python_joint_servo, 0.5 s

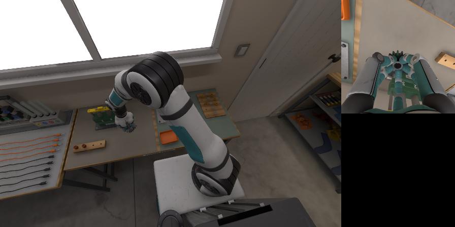R joints -42 35 105 1 39 -17, 450 354 115, 0 1 -100, 53 85 0, 20, tips 0 -19 146, 17 -5 146, 10 14 146, -10 15 145, -19 -5 146. Torso joints 772. Base. Head -12 56. Camera 12 175 854, 55 -12 -83, -21 -98 0
arm.servo_j([-0.730, 0.613, 1.836, 0.014, 0.688, -0.289])
arm.gripper.move(0.020)
arm.move_thumb(0.000, -0.019, 0.146)
arm.move_index(0.017, -0.005, 0.146)
arm.move_middle(0.010, 0.014, 0.146)
arm.move_ring(-0.010, 0.015, 0.145)
arm.move_little(-0.019, -0.005, 0.146)
torso.move(0.772)
base.move(0.000, 0.000, 0.000)
head.move(-0.208, 0.978)

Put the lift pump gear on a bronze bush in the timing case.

arm.servo_j([-0.499, 0.569, 1.914, -0.002, 0.651, -0.386])
arm.gripper.move(0.005)
arm.move_thumb(0.000, 0.000, 0.135)
arm.move_index(-0.008, 0.002, 0.129)
arm.move_middle(-0.003, -0.007, 0.130)
arm.move_ring(0.003, -0.004, 0.130)
arm.move_little(0.009, 0.001, 0.128)
head.move(-0.210, 0.978)
